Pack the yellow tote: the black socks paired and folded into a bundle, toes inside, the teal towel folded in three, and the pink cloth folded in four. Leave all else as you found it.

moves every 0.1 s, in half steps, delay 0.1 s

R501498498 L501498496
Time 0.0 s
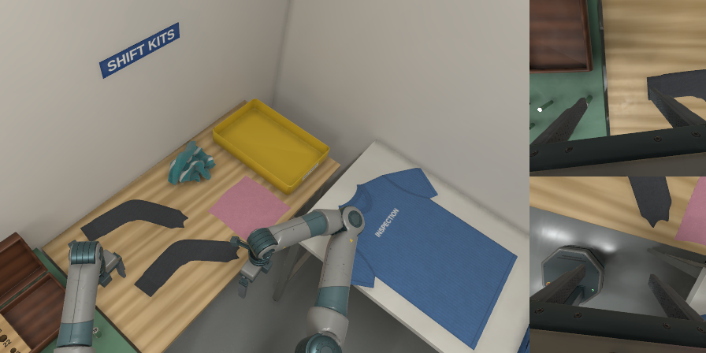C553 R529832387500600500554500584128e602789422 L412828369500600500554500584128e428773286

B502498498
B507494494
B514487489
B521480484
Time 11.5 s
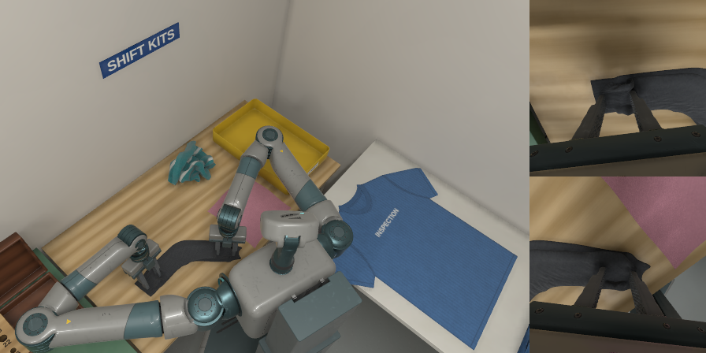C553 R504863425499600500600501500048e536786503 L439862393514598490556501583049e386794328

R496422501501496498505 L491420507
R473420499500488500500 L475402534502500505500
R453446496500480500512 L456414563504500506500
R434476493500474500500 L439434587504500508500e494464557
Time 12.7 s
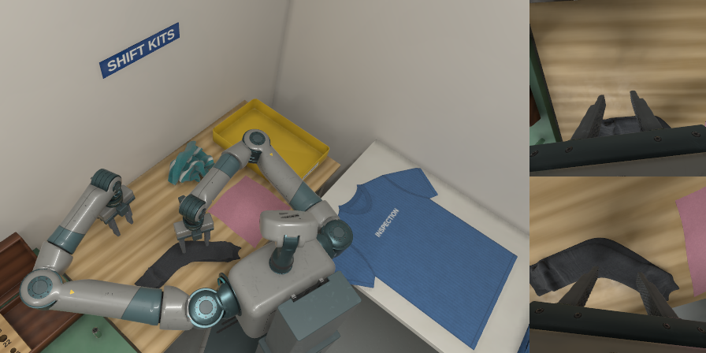C553 R473850423501600500591499541076e523782492 L410832431503600498556500583051e385780351

L478484532
R496498499
hold
L503498499
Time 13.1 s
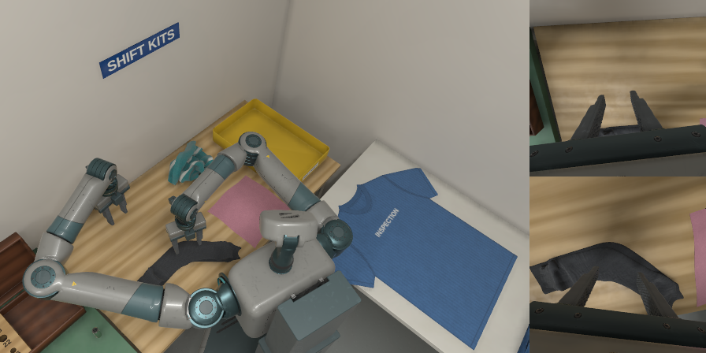C553 R469850423500600500588500547076e520783490 L406829437500600500556500583051e386778357

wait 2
R504498499
hold
R504496499
hold
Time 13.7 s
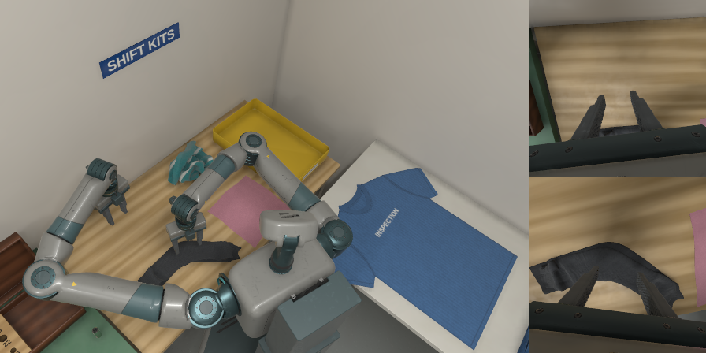C553 R469850423500600500588500547076e520783490 L405829437500600500556500583051e386778356

hold
hold
R505532498500502500500e496514499
R508564496500506500500
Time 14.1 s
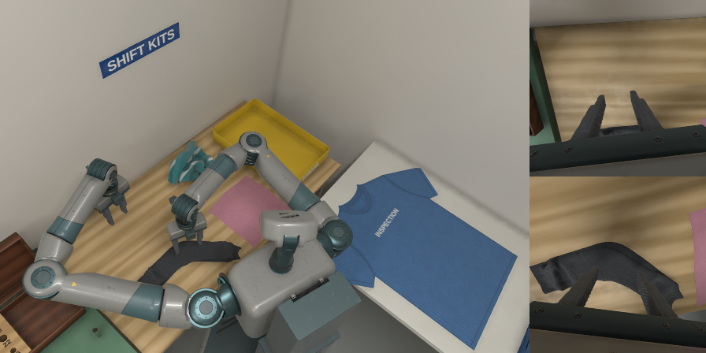C553 R469851423500600500589500547076e520783490 L405829437500600500556500583051e386778356

R508576496500508500500
R505562498
R504536499
R503516499500498500460
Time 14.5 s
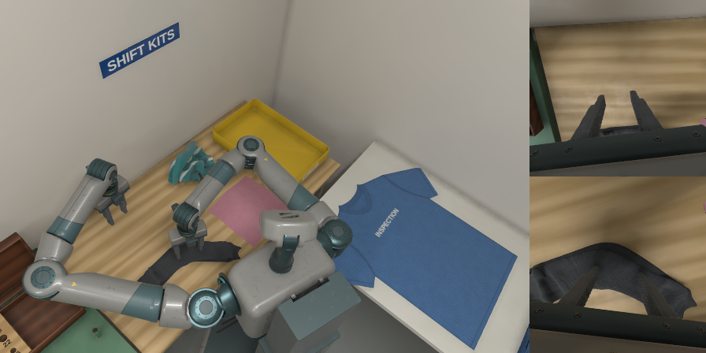C553 R470863422500600500590500543076e520789490 L405829437500600500556500583051e386778356

R503504499500498500490
R503504499500496500490
R504504499500496500490
R504504499500496500490
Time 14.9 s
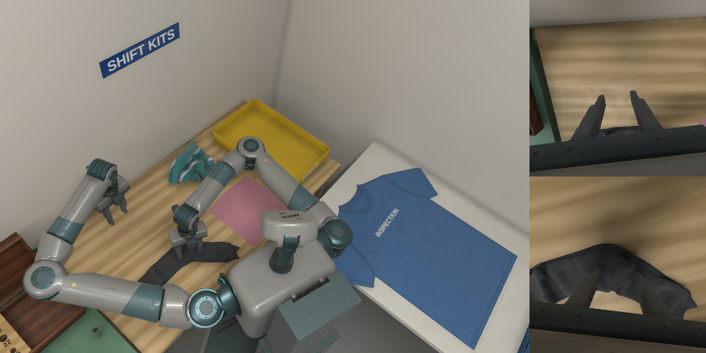C553 R470863422500600500589500545056e520789490 L405829437500600500556500583051e386778356

R504504501500496500490
R502504501500496500490
R502504501500496500490
R502504501500498500490
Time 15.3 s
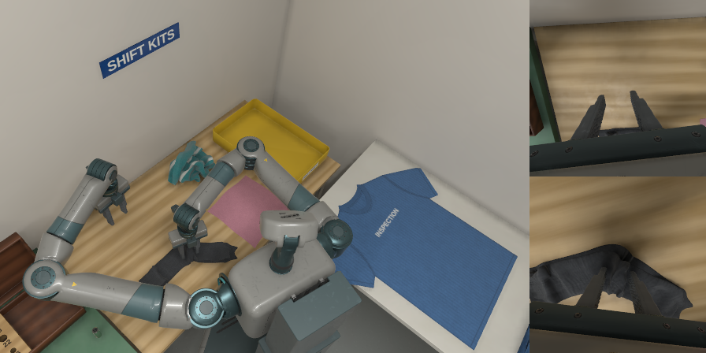C553 R470863422500600500588500547037e520789490 L405829437500600500556500583051e386778356

R504504499500498500490
R504504499500496500490
R504504499500498500490
R503504499500498500490
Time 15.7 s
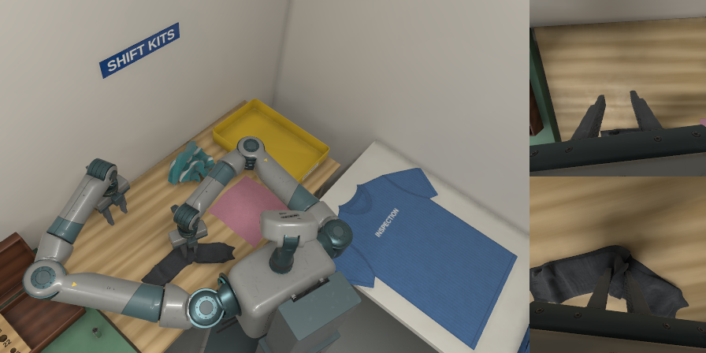C553 R470863422500600500587500549018e520790490 L405829437500600500556500583051e386778356

R502504501500500500491
R502504501500500500492
R502504501500500500495
R502504501500500500495
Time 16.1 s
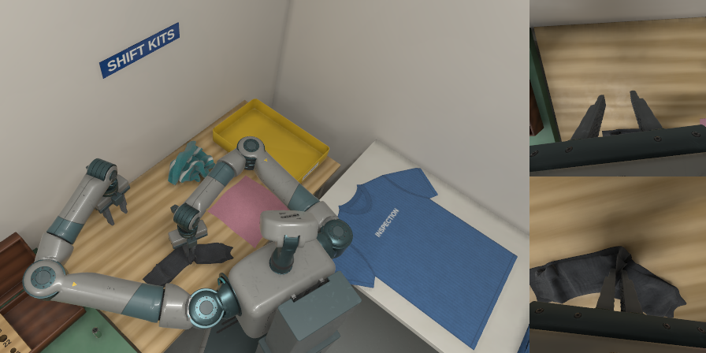C553 R470863422500600500587500549008e520790490 L406829437500600500556500583051e386778356

hold
R504498499
R504462501
R504422501502500501500
R507388509506502502500
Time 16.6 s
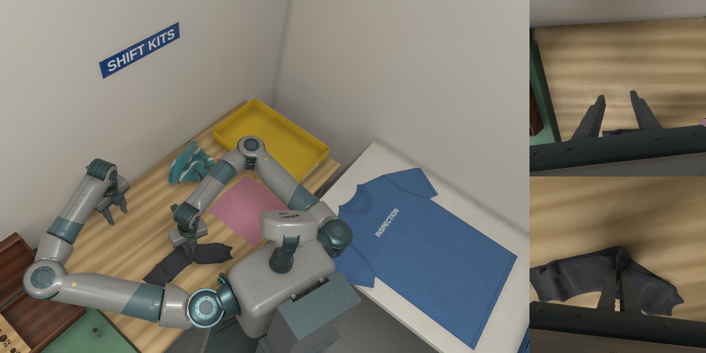C553 R470857423500600500587500549007e520786491 L405829437500600500556500583051e386778356

R512378515511504504500
R517376529519506507500
R522378540524508509500
R526378547528510510500
